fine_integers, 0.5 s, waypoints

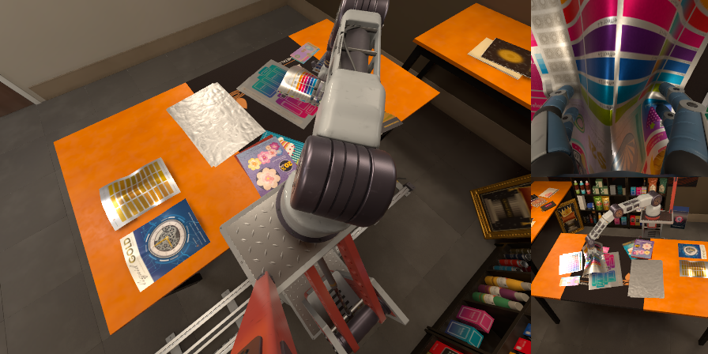R 681 -578 14, 1 0 -100, 38 -92 1, 121, tips 18 -73 146, 18 64 148, -18 65 148, -18 -73 146. Base. Camera 189 156 725, 32 -23 -92, -59 -81 0
68063,-57754,1438,30758,6142,176,12103,1829,-7254,14633,1842,6449,14778,-1842,6485,14756,-1842,-7310,14569,0,0,0

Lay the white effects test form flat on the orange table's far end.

67826,-57431,1022,30778,6105,68,10603,1829,-6754,14733,1842,6157,14751,-1842,6109,14725,-1842,-7301,14713,0,-26,2
